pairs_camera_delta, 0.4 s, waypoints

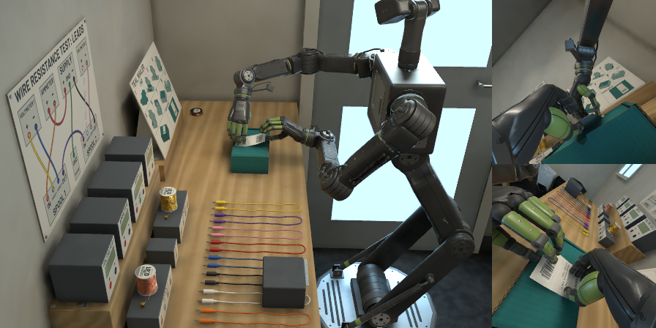R -9 -100 1996, -1 86 51, -15 50 -85, 28, tips 15 25 124, 21 68 125, 4 68 125, -13 69 122, -27 71 109. L 71 -115 1977, -92 31 23, 38 81 45, 25, tips 15 -26 125, 21 -67 126, 4 -67 126, -12 -68 121, -27 -70 109. Base. Camera 1051, 0 -85 -53

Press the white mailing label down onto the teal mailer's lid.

R: position x=+1 y=+11 z=+6 rotation rx=+2.3 ry=+0.4 rz=-0.7 grip=-1 thumb thumb_x=-1 thumb_y=+0 thumb_z=+1 index index_x=+0 index_y=+1 index_z=+0 middle middle_x=+0 middle_y=+0 middle_z=+0 ring ring_x=+0 ring_y=+0 ring_z=+0 little little_x=+0 little_y=+0 little_z=+0 | L: position x=-1 y=+0 z=+0 grip=-1 thumb thumb_x=+0 thumb_y=+0 thumb_z=+0 index index_x=+0 index_y=+0 index_z=+0 middle middle_x=+0 middle_y=+0 middle_z=+0 ring ring_x=+0 ring_y=+1 ring_z=+0 little little_x=+0 little_y=+0 little_z=+0 | base forward=+0 left=+0 turn_left=+0.0
